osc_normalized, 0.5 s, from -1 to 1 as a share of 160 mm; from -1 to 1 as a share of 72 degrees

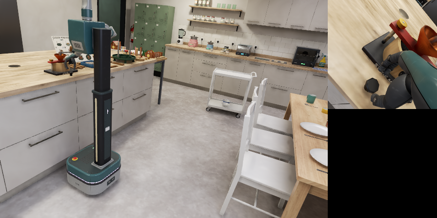R 389 -110 979, -1 1 -100, 94 35 -1, 50, tips 15 15 124, 24 79 125, 6 79 125, -10 40 66, -22 39 60. Base. Camera -1250 1192 1478, 42 -82 -38, -87 -49 11

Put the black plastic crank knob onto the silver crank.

[0.015, -0.002, -0.185, 0.000, 0.000, 0.000, -0.03, 0.000, 0.000, 0.000, 0.000, 0.000, 0.000, 0.000, 0.000, 0.000, 0.000, 0.000, 0.000, 0.000, 0.000, 0.000, 0.000, 0.000, 0.000]
